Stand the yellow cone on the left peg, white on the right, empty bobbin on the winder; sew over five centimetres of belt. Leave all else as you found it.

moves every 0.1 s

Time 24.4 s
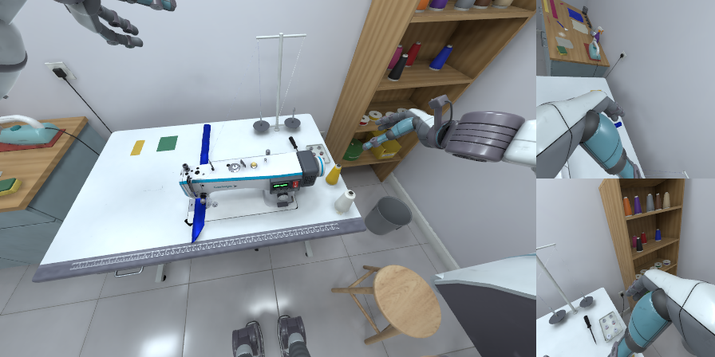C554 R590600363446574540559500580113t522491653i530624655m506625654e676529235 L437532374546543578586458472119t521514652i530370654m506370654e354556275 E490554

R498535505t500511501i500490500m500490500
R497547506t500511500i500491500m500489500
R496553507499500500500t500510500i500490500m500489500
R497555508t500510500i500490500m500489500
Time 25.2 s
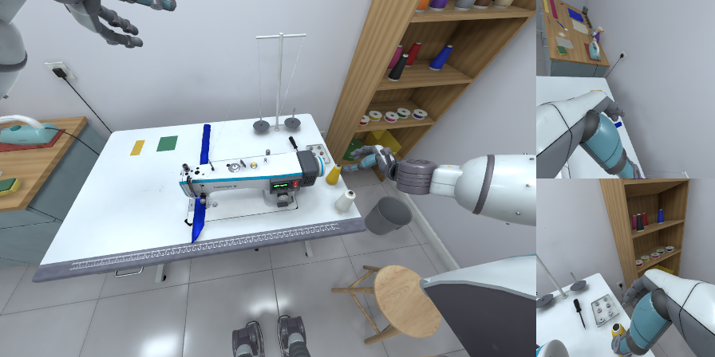C554 R587642368446574539559501581073t522513654i530605655m506606654e673547254 L437532374546543578586458472119t521514652i530370654m506370654e354556275 E490554

R499528503t500505500i500496500
R500515502t501518498i500489499m500494499
Rt500499500i500501500m500499500
R500500500500500499500i500504500
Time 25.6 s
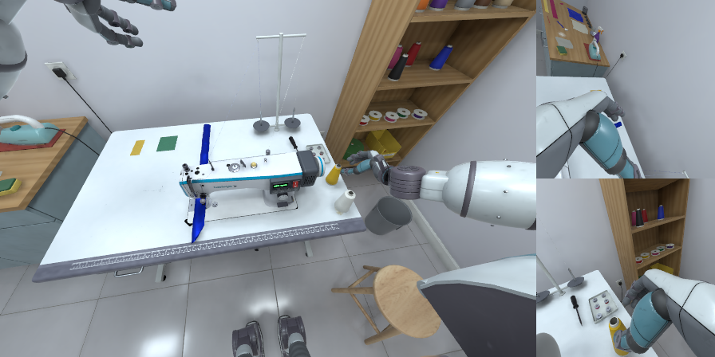C554 R587648369446574539559501581057t522523653i530598655m506602654e672551257 L437532374546543578586458472119t521514652i530370654m506370654e354556275 E490554

hold
Rm500501500
R499502501t500505500i500496500m500496500
R497506502t500509500i500492500m500493500
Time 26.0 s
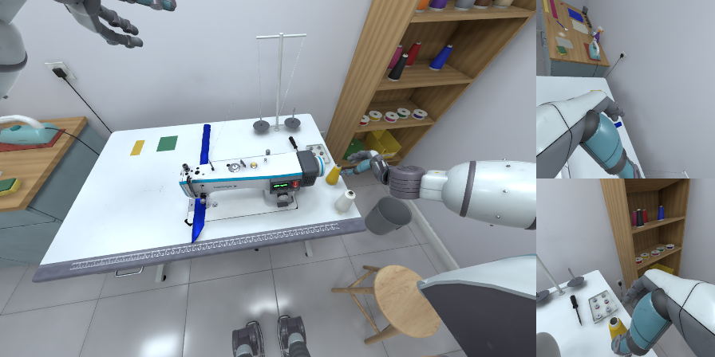C554 R587648369446575539559500581067t522515654i530602655m506602654e672552257 L437532374546543578586458472119t521514652i530370654m506370654e354556275 E490554

R495513503t500510500i500490500m500494500
R492521506t500503500i500495500m500495500
R489526507t500503500i500496500m500495500
R489528508t500504499i500497499m500498499
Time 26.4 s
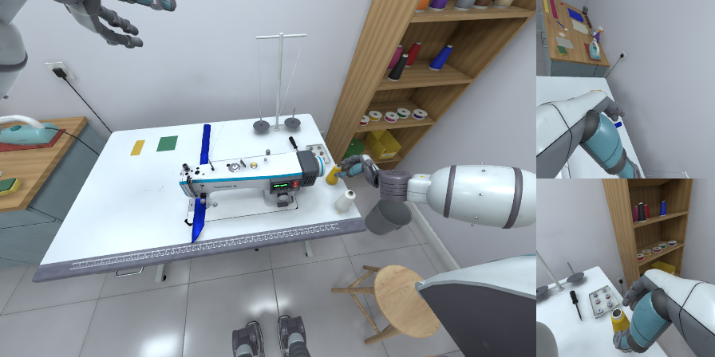C554 R583657371446575539559500581053t522521654i530594655m506594654e670558262 L437532374546543578586458472119t521514652i530370654m506370654e354556275 E490554

R491523507t500500499i500498500m500499500
R493517505t500501500i500498500m500499500e494511512
R496509503t500499500i500501500
hold
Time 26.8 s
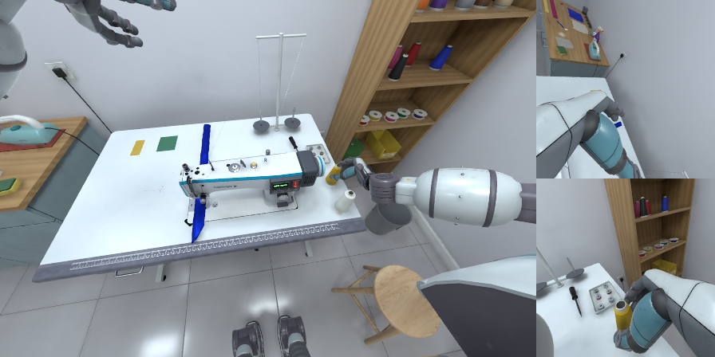C554 R580664374446575539559500581050t522523653i530593654m506593654e667563267 L437532374546543578586458472119t521514652i530370654m506370654e354556275 E490554

hold
hold
Rt500503500i500497500m500497500
Rt500505500i500496500m500495500
Ri500496500
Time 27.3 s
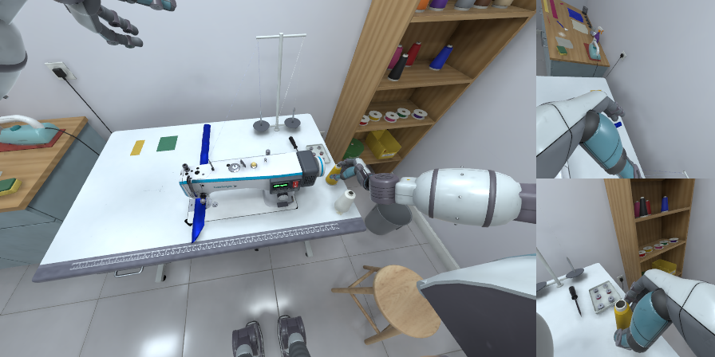C554 R581664373446575539559500581044t522526653i530590654m506590654e667564267 L437532374546543578586458472119t521514652i530370654m506370654e354556275 E490554

Rt500504500i500496500m500495500
Rt500503500i500496500m500496500
Rt500503500i500496500m500496500
Rt499504500i500496500m500496500
Rt499500500i500496500m499500500
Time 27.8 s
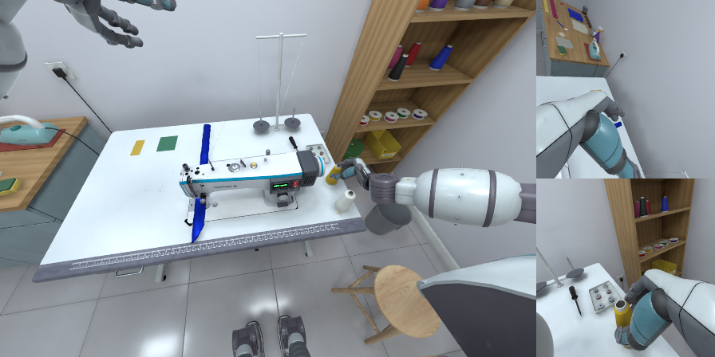C554 R581664373446575539559500581036t522529653i530585654m506585654e667564267 L437532374546543578586458472119t521514652i530370654m506370654e354556275 E490554

Ri500496500m500501500
Rt500505499i500499500m500498500
Rt501515497i500494498m500495499
Rt502519496i500492497m500494498
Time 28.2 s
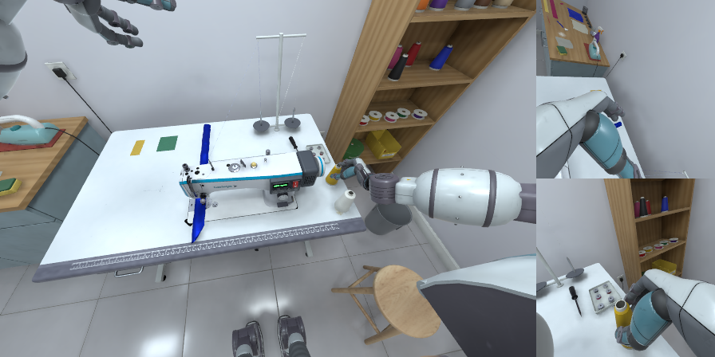C554 R581663373446575539559500581034t522530653i530584654m506584655e667564267 L437532374546543578586458472119t521514652i530370654m506370654e354556275 E490554

Rt501516496
Rt501516496i500490498m500494498
hold
hold
R500494500
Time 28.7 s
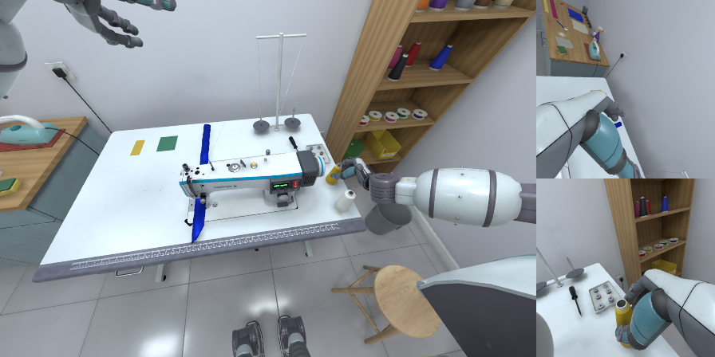C554 R581663373446575539559500581032t522532653i530583654m505584654e667564267 L437532374546543578586458472119t521514652i530370654m506370654e354556275 E490554

R500485500
R499470501500501500500
R498458502
R498449502500501500500t501516496m501493498
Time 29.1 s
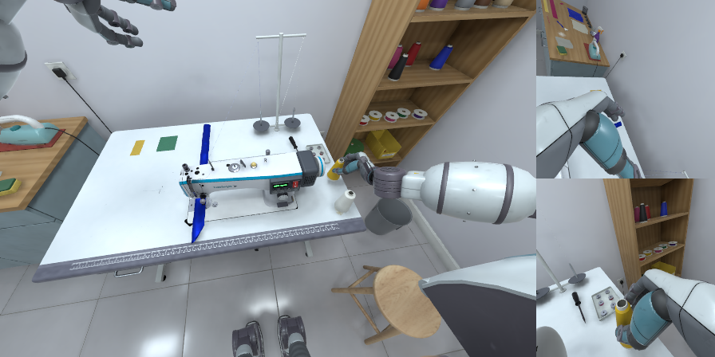C554 R580655374447575540560500580032t522532653i530583654m505584654e669559264 L437532374546543578586458472119t521514652i530370654m506370654e354556274 E490554

R499445502500501500500t501519496i499488497m501492498
R498444502500501501500t501521494i499487496m501491497
R497444502500501501500t501522494i499486496
R497444502500501500500
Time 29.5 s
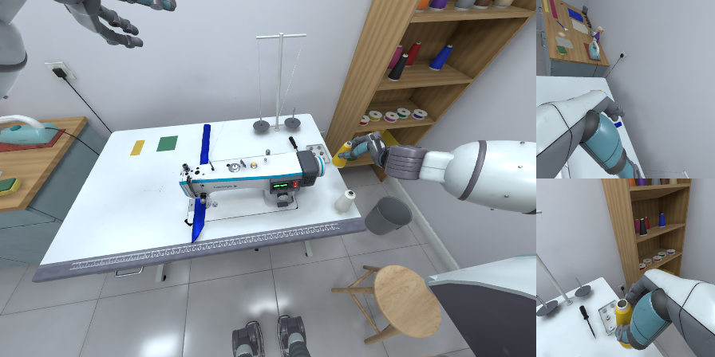C554 R579629375447574541562500579031t522532653i530583654m506584654e672550259 L437532374546543578586458472119t521514652i530370654m506370654e354556275 E490554

R494444501500502500500
R487446499500502500500
R478450498500502500500
R467457496500502500500
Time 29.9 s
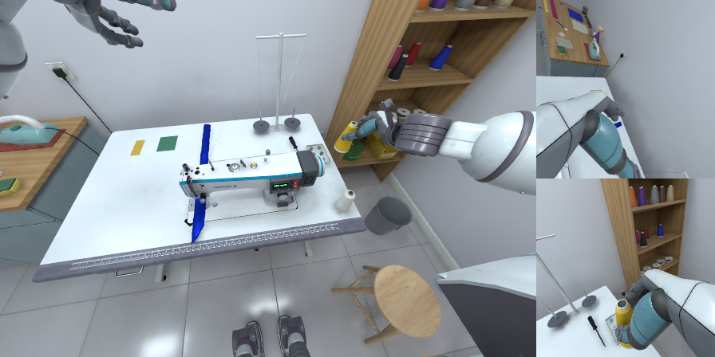C554 R576609374448574542564500577031t522532653i530583654m506584654e672546258 L437532374546543578586458472119t521514652i530370654m506370654e354556275 E490554

R458466493500502500500e490512530
R451477493500503500500e485517542
R447484495500503500500
R444490497500503500500
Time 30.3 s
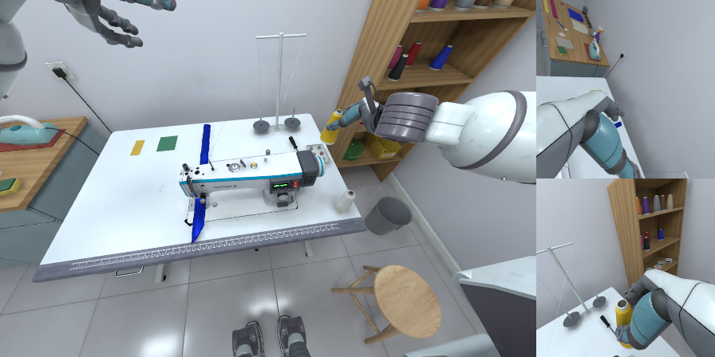C554 R556595371450574545567500574031t522532653i530583654m506584654e666553274 L437532374546543578586458472119t521514652i530370654m506370654e354556275 E490554

R443494497500503500500
R442496497e458525561
R441497495500502500500e452523561
R442498493500503500500e447523558
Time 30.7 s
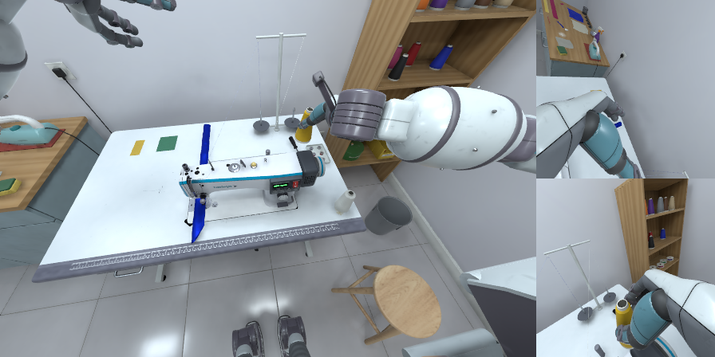C554 R535593370452574546569500572031t522532653i530583654m506584654e650564299 L437532374546543578586458472119t521514652i530370654m506370654e354556275 E490554

R444499493500503500500e443522553
R444501498500503499500e440519550
R445504504500503499500e438518545
R447506514500504500500e440516538
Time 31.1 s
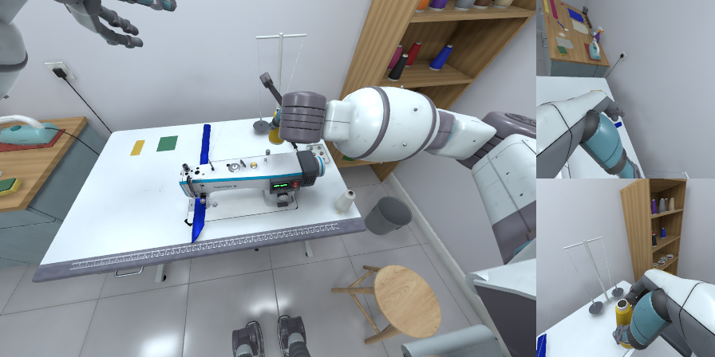C554 R508593369455575549573500568031t522532653i530583654m506584654e625572320 L437532374546543578586458472119t521514652i530370654m506370654e354556275 E490554

R453510524500504500500e446513530
R464513536501505500500e457509521
R476516545501505500500e469507514
R488516551500505501500e480504508
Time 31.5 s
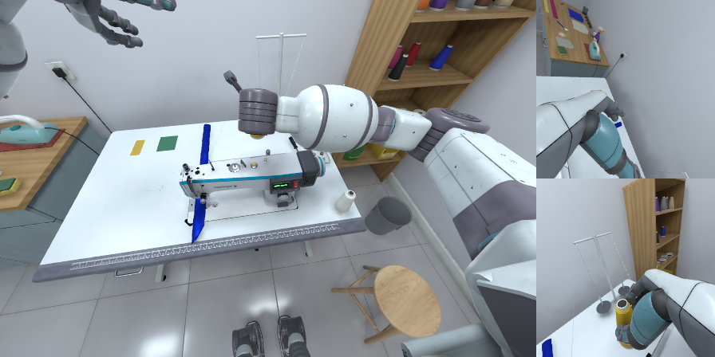C554 R492598383458575552578500563031t522532653i530583654m506584654e606576330 L437532374546543578586458472119t521514652i530370654m506370654e354556275 E490554

R497518553500505501500e487504505
R502516554501505500500e489503504
R502517553501505500500e487503504
R502517554501505501500e485503504
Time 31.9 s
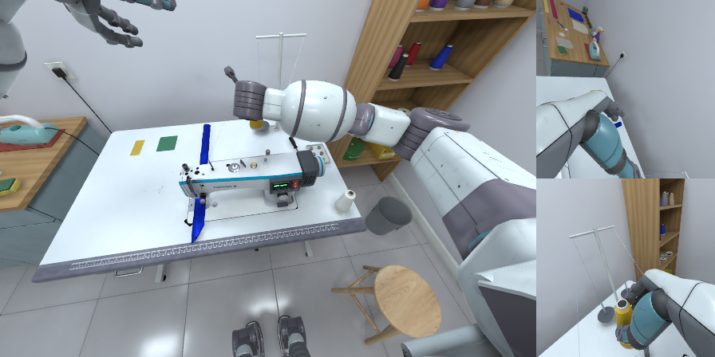C554 R491605405462575554582500557031t522532653i530583654m506584654e599578333 L437532374546543578586458472119t521514652i530370654m506370654e354556275 E490554

R502517554501505501500e483502505
R503518554501504500500e482502506
R503517554501504500500e480502506
R504516555501504500500e479501506
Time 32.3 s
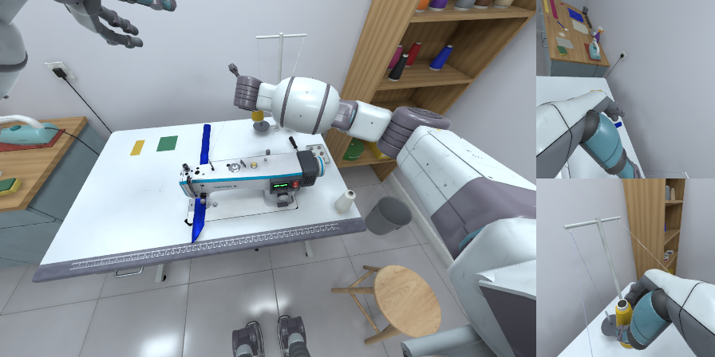C554 R491612428466575557586500552031t522532653i530583654m506584654e591579335 L437532374546543578586458472119t521514652i530370654m506370654e354556275 E490554

R504515555e477501506
R505516555501502500500e475500506
R506515554501502501500e473499506
R505514551e472499506
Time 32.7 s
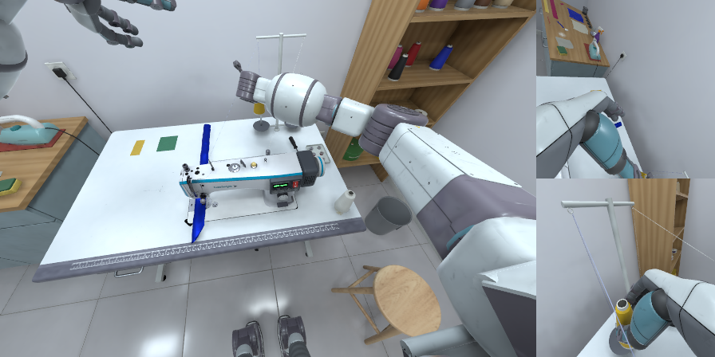C554 R492619451467575558587500549031t522532653i530583654m506584654e579578338 L437532374546543578586458472119t521514652i530370654m506370654e354556275 E490554

R505513546501501500500e472499505
R504510534501501500500e477499504
R504505522
R504502510
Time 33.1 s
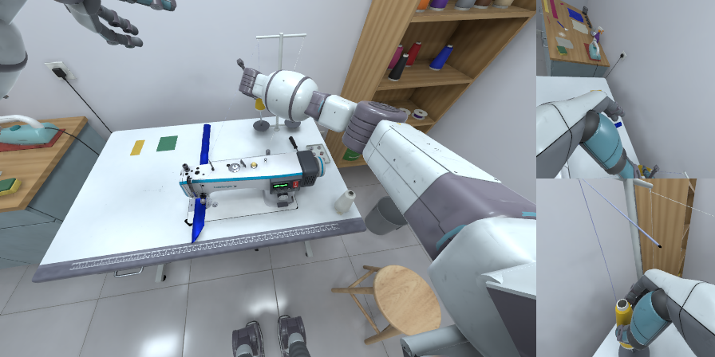C554 R493623465468575558588500548031t522532653i530583654m506584654e569578340 L437532374546543578586458472119t521514652i530370654m506370654e354556274 E490554

hold
hold
hold
hold
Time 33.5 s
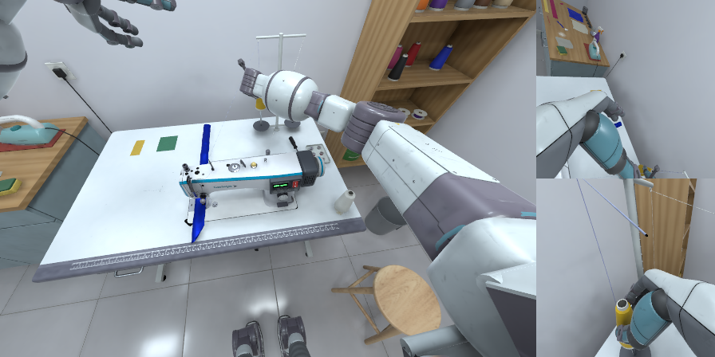C554 R494623466468574559588500548031t522532653i530583654m506584654e569578340 L437532374546543578586458472119t521514652i530370654m506370654e354556275 E490554

hold
hold
R500505501
R499512503
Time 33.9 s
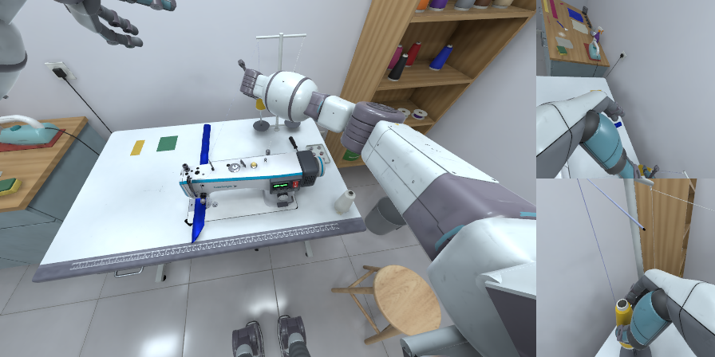C554 R494625466468574559588500548031t522532653i530583654m506584654e568578340 L437532374546543578586458472119t521514652i530370654m506370654e354556275 E490554

R498523503
R498531502
R499537501e490514496
R500537500e490513496
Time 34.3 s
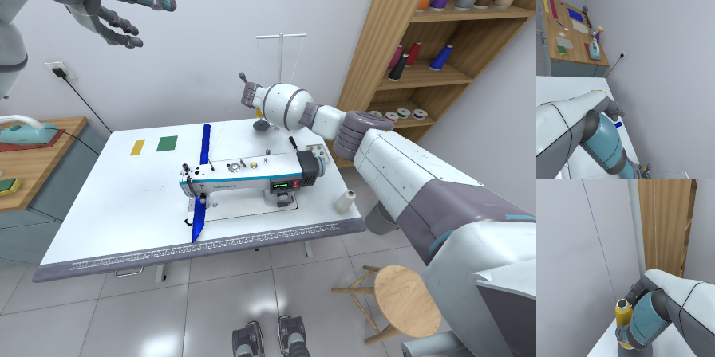C554 R493638467468575558588500548031t522532653i530583654m506584654e564583339 L437532374546543578586458472119t521514652i530370654m506370654e354556274 E490554

R501536500e490513496
R500534499e489514495
R499526500e490511496
R500519500e492507497
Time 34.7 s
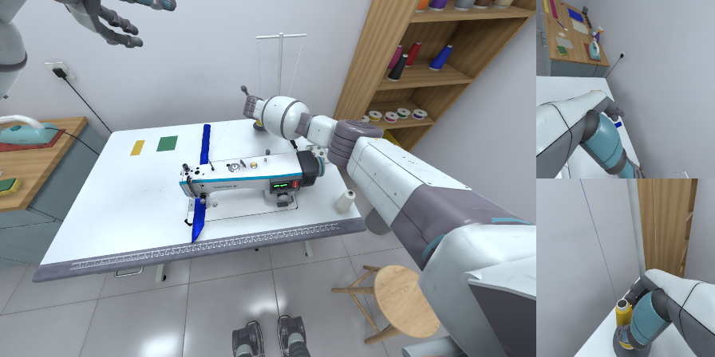C554 R493650467467574558588501548031t522532653i530583654m506584654e560588337 L437532374546543578586458472119t521514652i530370654m506370654e354556275 E490554

R501515500501501499500e494505498
R500511500
R500507500
hold
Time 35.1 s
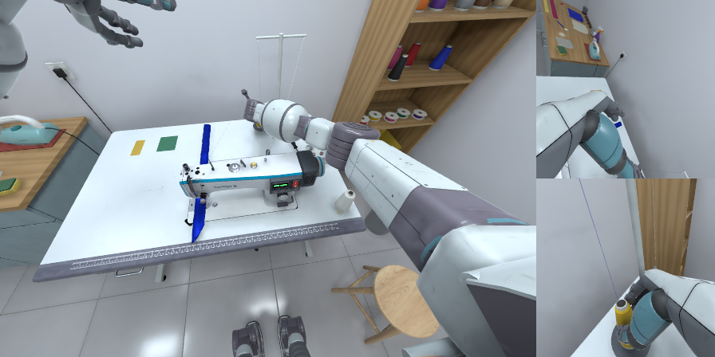C554 R493653468468574559588500548031t522532653i530583654m506584654e559590337 L437532374546543578586458472119t521514652i530370654m506370654e354556275 E490554

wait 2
R500505501t499516496i500490497m500493498
R500504501t500506499i500497499m500498499
R500503501t500499500i500501500m500501500
hold
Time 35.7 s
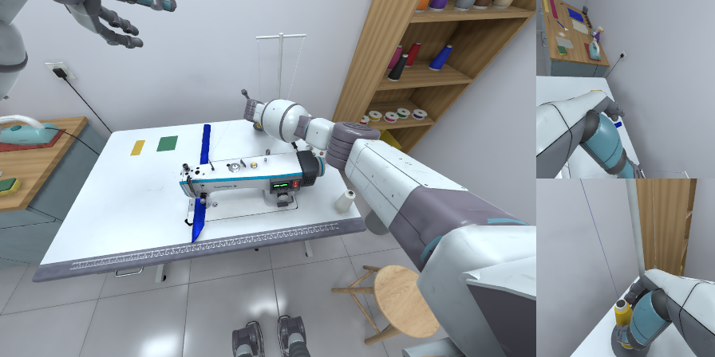C554 R493653467468574559588500548033t523530653i530583654m506585654e559590337 L437532374546543578586458472119t521514652i530370654m506370654e354556275 E490554

Ri500501500m500501500
Rt499500500m500501500
Rt499498500i499503500m500503500
Rt499493500i499508500m500508500
Rt499489499i500512500m500510500
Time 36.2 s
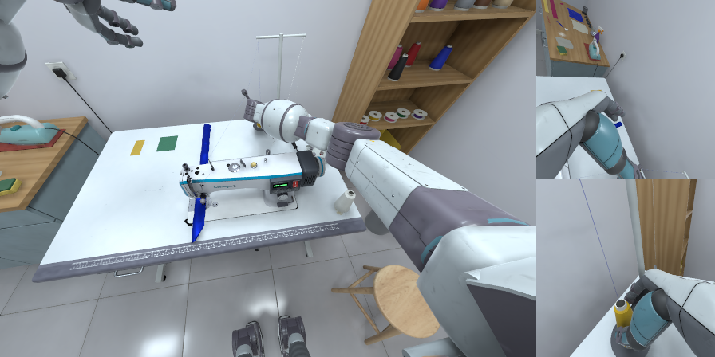C554 R493653467468574559588501548041t522527653i529588654m506589654e559590336 L437532374546543578586458472119t521514652i530370654m506370654e354556275 E490554

Rt499489500i500512500m500511500
Rt500489500i500511500m500510500
Rt500490500i500510500m500511500
Rt500490500i500510500m500510500
